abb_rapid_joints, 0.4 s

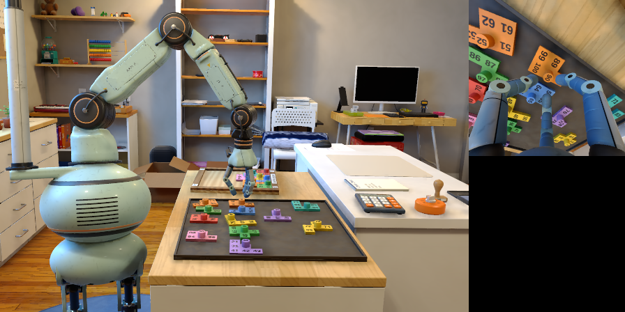R joints 110 43 107 18 35 -21, -207 -460 780, 0 1 -100, -24 -97 -1, 34, tips 0 -25 146, 22 12 146, -22 13 146. Torso joints 190. Base. Camera -1521 -6 1197, 93 -30 -21, -30 -95 2
MoveAbsJ [109.9,43.5,106.6,17.5,35.4,-20.7], vmax, fine, tool0;
g_MoveTo 34.3;
Set_thumb [0.0,-25.3,146.2];
Set_index [21.8,12.3,146.4];
Set_middle [-21.8,12.7,146.4];
Set_torso [190.5];
Set_base [0.0,0.0,0.0];

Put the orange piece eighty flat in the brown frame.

MoveAbsJ [109.2,45.9,106.0,18.4,33.5,-21.0], vmax, fine, tool0;
g_MoveTo 24.0;
Set_thumb [0.0,-21.7,145.6];
Set_index [16.6,9.7,145.3];
Set_middle [-17.8,10.2,144.9];
